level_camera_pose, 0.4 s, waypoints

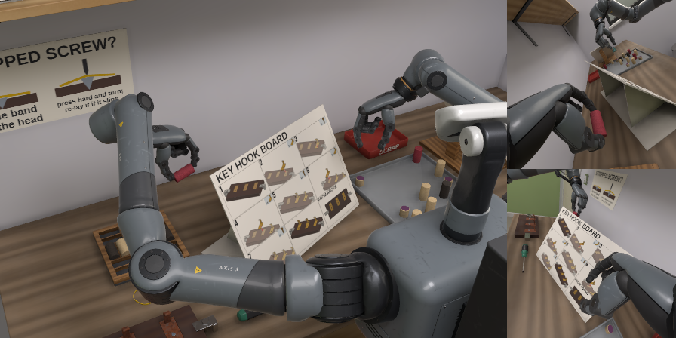R 296 788 1176, -6 95 -30, -96 2 28, 20, tips 17 22 124, 26 72 125, 6 44 75, -13 40 66. L -157 792 1073, 19 98 10, -71 20 -67, 29, tips 17 -14 123, 26 -74 125, 6 -45 63, -13 -42 57. Base. Camera 1793, 1 60 80, 100 -1 0
R574697544494595470404502528020t500500500i500500500m500500500r500500500 L461698518519598510429520433029t500500500i500500500m500500500r500500500 B500500500

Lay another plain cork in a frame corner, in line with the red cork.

R605723536500600497400500493019 L453728505501600500420501439014t502489499i499510498r500501501
